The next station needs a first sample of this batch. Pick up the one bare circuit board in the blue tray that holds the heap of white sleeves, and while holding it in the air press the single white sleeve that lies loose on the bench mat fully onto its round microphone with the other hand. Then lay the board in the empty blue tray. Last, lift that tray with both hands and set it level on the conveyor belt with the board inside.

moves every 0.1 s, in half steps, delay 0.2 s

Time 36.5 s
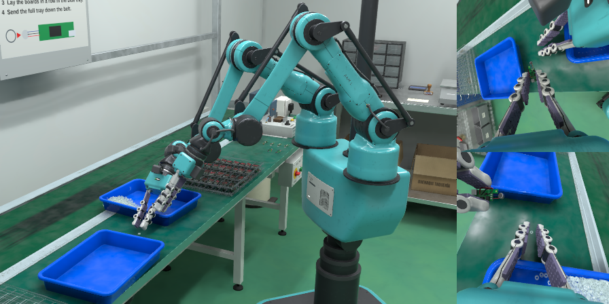C518 R438673607464564432412500547016e516558681 L456654597447582480534542584014e559532624

R503508501
hold
hold
hold
R501498502
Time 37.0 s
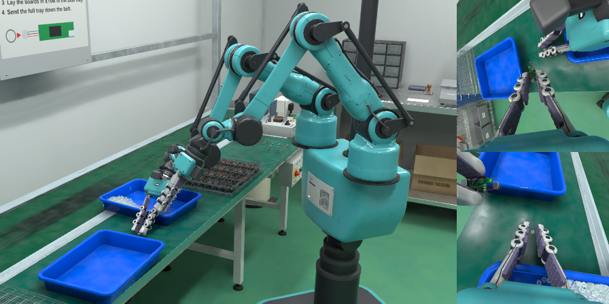C518 R438677606464564432412500547016e514561679 L456654597447582480534542584014e559532624

R499496503500500500491
R499498503
R499498503
hold
hold
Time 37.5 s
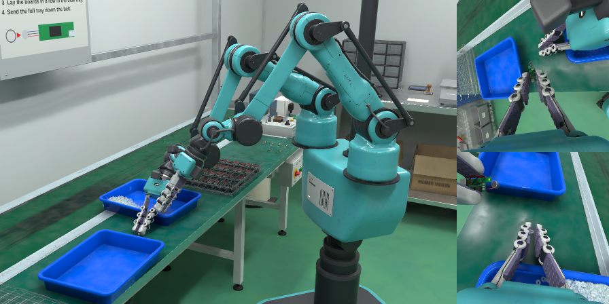C518 R438677607464564432412500547008e514561680 L456654597447582480534542584014e559532624

hold
hold
hold
R501496502
R502482504
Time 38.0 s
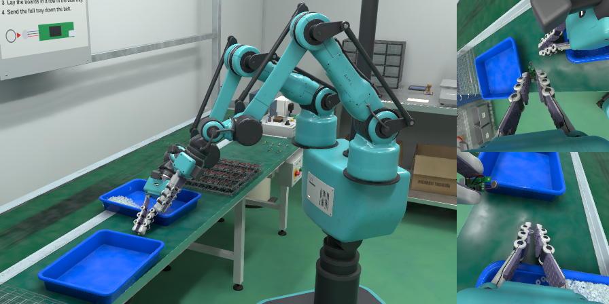C518 R438677607464564432412500547008e514561680 L456654597447582480534542584014e559532624

R504466505501498502500
R505454506506492504500
R503452507510482508500
R501458508514474511500
R499468507517468512500
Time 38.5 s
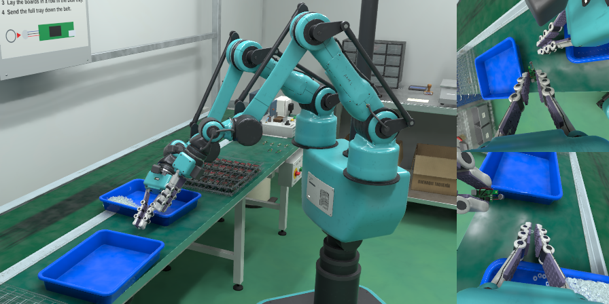C518 R438671608465565433410498544008e516558681 L456654597447582480534542584014e559532624

R498476505517466514500
R500478504517464514500
R500478504516464515500
R500480504515462513500
R497480503515462513500
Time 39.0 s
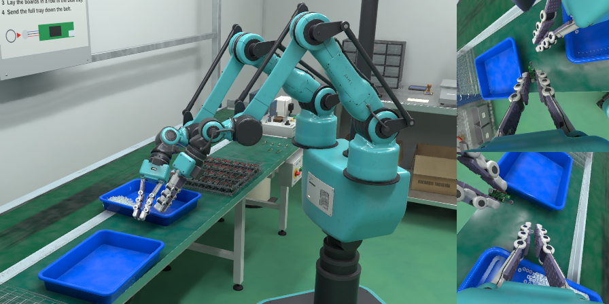C518 R438665609475571434403484519008e518552684 L456654597447582480534542584014e559532624

R497480503512462512500
R500480504512462512500
R500480504510462513500
R500478504510460513500
R498478505508460512500
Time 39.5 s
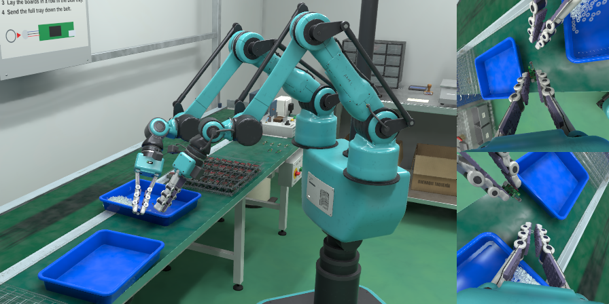C518 R437662610488576437404474487008e518551686 L456654597447582480534542584014e559532624

R498478505508460512500
R498480505508460512500
R499480503505460511500
R500480504505460511500
R500480504502460510500
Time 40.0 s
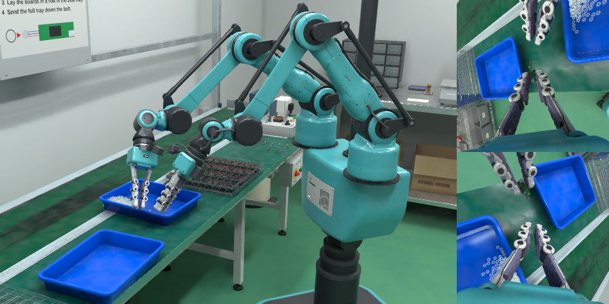C518 R437657611500580440416467457008e517552687 L456654597447582480534542584014e559532624

R500478504502460510500
R501480502500458511500
R504482500500458511500
R510484498500460509500
R513486494499462507500
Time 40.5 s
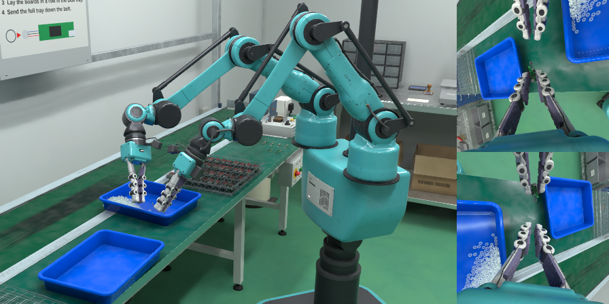C518 R436654611512582444437462432008e514555687 L456654597447582480534542584014e559532624

R516490493499466507500
R516492493498472505500
R515492493498478505500
R513494494497482503500
hold
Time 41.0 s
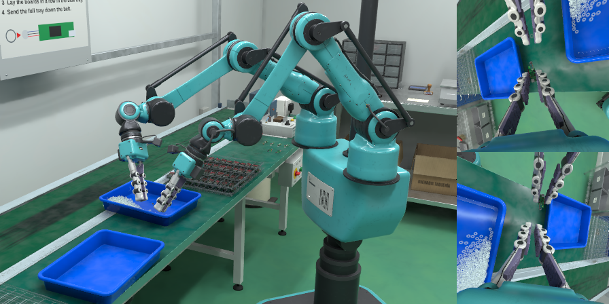C518 R439652610522582448460459418008e513559685 L456654597447582480534542584014e559532624

hold
hold
hold
hold
hold
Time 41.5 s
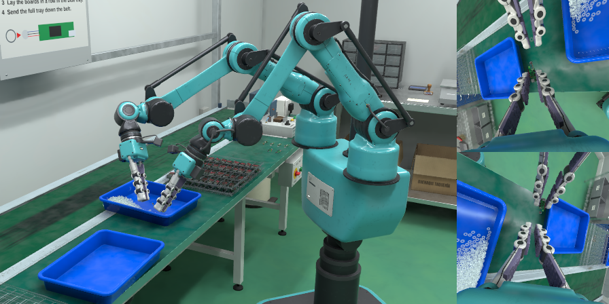C518 R440651609525582448466457416008e513560684 L456654597447582480534542584014e559532624

hold
hold
hold
hold
hold
